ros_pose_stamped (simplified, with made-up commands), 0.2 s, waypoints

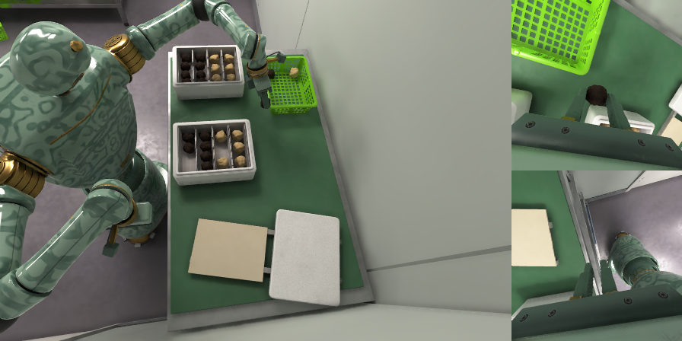R 427 -205 159, 0 0 -100, -87 -50 -1, 14. L 574 348 145, 32 -5 -95, 56 -80 23, 36. Base. Camera 720 -266 921, -8 41 -91, 92 38 9
right_pose: {position: {x: 0.4265, y: -0.2054, z: 0.1586}, orientation: {x: -0.866, y: 0.499, z: -0.001, w: 0.002}}
right_gripper: {position: 0.0140}
left_pose: {position: {x: 0.5741, y: 0.3482, z: 0.1451}, orientation: {x: 0.937, y: 0.308, z: 0.148, w: 0.073}}
left_gripper: {position: 0.0364}
base: {forward: 0.0000, left: 0.0000, turn_left: 0.000}

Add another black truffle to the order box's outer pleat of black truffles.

right_pose: {position: {x: 0.4265, y: -0.2056, z: 0.1587}, orientation: {x: -0.866, y: 0.499, z: -0.001, w: 0.003}}
left_pose: {position: {x: 0.5482, y: 0.2934, z: 0.1465}, orientation: {x: 0.940, y: 0.300, z: 0.143, w: 0.076}}
left_gripper: {position: 0.0355}
base: {forward: -0.0001, left: 0.0001, turn_left: 0.000}
